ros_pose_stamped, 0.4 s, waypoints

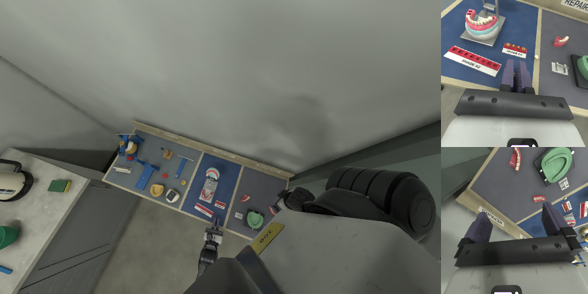R 20 -260 223, 0 0 -100, 0 100 0, 94. L 144 44 39, 58 -75 -32, -79 -61 0, 8. Base. Camera 202 -36 961, 27 -23 -94, -65 -76 0
right_pose: {position: {x: 0.0198, y: -0.2601, z: 0.2226}, orientation: {x: -0.001, y: 1.000, z: 0.000, w: 0.000}}
right_gripper: {position: 0.0940}
left_pose: {position: {x: 0.1437, y: 0.0435, z: 0.0392}, orientation: {x: 0.728, y: -0.358, z: 0.526, w: 0.256}}
left_gripper: {position: 0.0083}
base: {forward: 0.0000, left: 0.0000, turn_left: 0.000}

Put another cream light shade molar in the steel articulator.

right_pose: {position: {x: 0.0198, y: -0.2603, z: 0.2226}, orientation: {x: 0.000, y: 1.000, z: 0.000, w: 0.000}}
left_pose: {position: {x: 0.1425, y: 0.0449, z: 0.0275}, orientation: {x: 0.701, y: -0.339, z: 0.564, w: 0.274}}
left_gripper: {position: 0.0002}
base: {forward: -0.0001, left: 0.0000, turn_left: 0.000}
